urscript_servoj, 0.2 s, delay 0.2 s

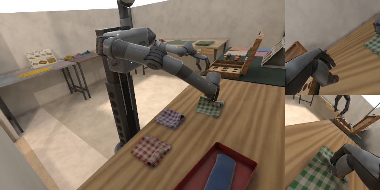R joints 85 7 -124 44 -3 37 92, 558 173 854, -1 2 -100, -5 100 2, 2, tips 17 36 123, 24 55 125, 6 54 125, -13 50 121. L joints -48 58 21 132 32 -39 38, 411 472 963, 21 3 -98, -96 -19 -21, 28, tips 17 -25 124, 26 -69 125, 6 -69 125, -15 -69 121. Torso joints 706. Base. Camera 749 -716 1379, -58 66 -47, 78 61 -11
servoj([1.4877, 0.1155, -2.1619, 0.7685, -0.0479, 0.6381, 1.6071]) # right
rq_move(250) # right
set_thumb([0.017, 0.036, 0.123]) # right
set_index([0.024, 0.055, 0.125]) # right
set_middle([0.006, 0.054, 0.125]) # right
set_ring([-0.013, 0.050, 0.121]) # right
servoj([-0.8337, 1.0206, 0.3661, 2.3046, 0.5636, -0.6842, 0.6649]) # left
rq_move(181) # left
set_thumb([0.017, -0.025, 0.124]) # left
set_index([0.026, -0.069, 0.125]) # left
set_middle([0.006, -0.069, 0.125]) # left
set_ring([-0.015, -0.069, 0.121]) # left
set_torso([0.706])
set_base([0.000, 0.000, 0.0000])

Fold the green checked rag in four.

servoj([1.6229, 0.2359, -2.1316, 0.9809, -0.0830, 0.5963, 1.6894]) # right
rq_move(255) # right
set_thumb([0.020, 0.060, 0.113]) # right
set_index([0.023, 0.038, 0.118]) # right
set_middle([0.006, 0.046, 0.121]) # right
set_ring([-0.013, 0.048, 0.121]) # right
set_index([0.025, -0.069, 0.125]) # left
set_ring([-0.015, -0.070, 0.121]) # left
set_base([0.000, 0.000, 0.0002])
